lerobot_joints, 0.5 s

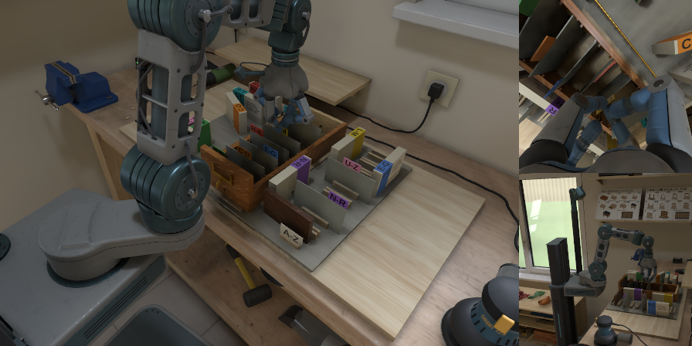R joints 45 -43 8 103 1 69 5, 528 -133 135, 0 -1 -100, 99 -15 0, 0, tips 0 -8 157, 21 0 124, 0 8 157, -21 0 124. Torso joints 576. Base. Camera -105 -494 604, 63 42 -65, 57 -82 2
{"j1.pos": 45.1, "j2.pos": -43.2, "j3.pos": 7.6, "j4.pos": 103.0, "j5.pos": 1.4, "j6.pos": 69.4, "j7.pos": 5.4, "grip.pos": 0, "thumb_x.pos": 0.0, "thumb_y.pos": -8.4, "thumb_z.pos": 157.2, "index_x.pos": 20.8, "index_y.pos": 0.0, "index_z.pos": 124.2, "middle_x.pos": 0.0, "middle_y.pos": 7.8, "middle_z.pos": 156.7, "ring_x.pos": -20.8, "ring_y.pos": 0.0, "ring_z.pos": 124.2, "t1.pos": 576.1, "forward.pos": 0.0, "left.pos": 0.0, "turn_left.pos": 0.0}

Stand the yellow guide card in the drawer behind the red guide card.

{"j1.pos": 45.2, "j2.pos": -42.8, "j3.pos": 7.8, "j4.pos": 103.1, "j5.pos": 0.0, "j6.pos": 69.1, "j7.pos": 6.1, "grip.pos": 6, "thumb_x.pos": 0.0, "thumb_y.pos": -17.4, "thumb_z.pos": 156.2, "index_x.pos": 20.8, "index_y.pos": 0.0, "index_z.pos": 124.8, "middle_x.pos": 0.0, "middle_y.pos": 14.8, "middle_z.pos": 156.7, "ring_x.pos": -20.8, "ring_y.pos": 0.0, "ring_z.pos": 124.8, "t1.pos": 576.1, "forward.pos": 0.0, "left.pos": 0.0, "turn_left.pos": 0.0}
